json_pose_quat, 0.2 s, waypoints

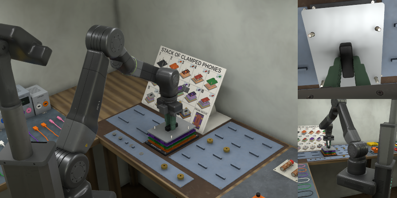R 522 -293 74, 0 0 -100, -66 -75 0, 20. Camera -1004 -496 1038, 87 16 -47, 15 -99 -7
{"arm": {"position": [0.522, -0.293, 0.074], "rotation": [0.000, -0.936, 0.353, 0.000], "gripper": 0.020}}

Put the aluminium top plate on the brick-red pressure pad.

{"arm": {"position": [0.523, -0.292, 0.073], "gripper": 0.035}}
